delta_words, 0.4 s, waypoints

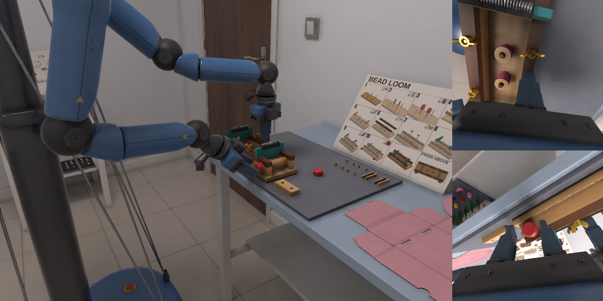R 65 452 934, 67 63 39, -28 -27 92, 42. L 126 427 1115, 0 100 0, 86 0 51, 0. Base. Camera 515, -1 39 92, 100 2 0

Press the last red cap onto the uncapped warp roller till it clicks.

R left 8 up 7 near 6 tipaway 11 cw 11 tipleft 7 L left 1 down 16 away 1 tipaway 0 open 1 B500500500
